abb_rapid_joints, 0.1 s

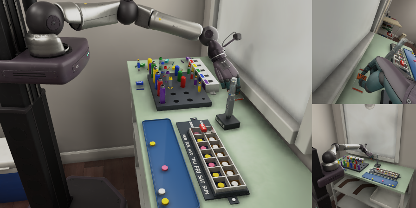R joints -51 95 -79 64 58 47 82, 728 111 60, 33 10 -94, 29 -96 0, 4, tips 15 33 123, 16 60 125, 7 45 63, -10 42 56, -22 42 51. Torso joints 796. Base. Camera 494 -868 571, -7 86 -51, 100 8 -1
MoveAbsJ [-51.2,94.6,-79.2,64.2,58.4,47.0,82.0], vmax, fine, tool0;
g_MoveTo 4.3;
Set_thumb [15.3,33.1,123.3];
Set_index [15.6,59.7,125.1];
Set_middle [6.7,45.1,62.6];
Set_ring [-9.9,42.1,56.3];
Set_little [-21.9,42.0,51.1];
Set_torso [796.2];
Set_base [0.0,0.0,0.0];

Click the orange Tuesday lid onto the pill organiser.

MoveAbsJ [-55.1,84.3,-74.2,80.0,63.7,35.7,59.4], vmax, fine, tool0;
g_MoveTo 0.0;
Set_thumb [16.0,40.3,121.2];
Set_index [17.0,52.3,122.6];
Set_middle [6.6,45.1,62.5];
Set_ring [-10.0,42.5,56.0];
Set_little [-21.3,41.3,51.6];
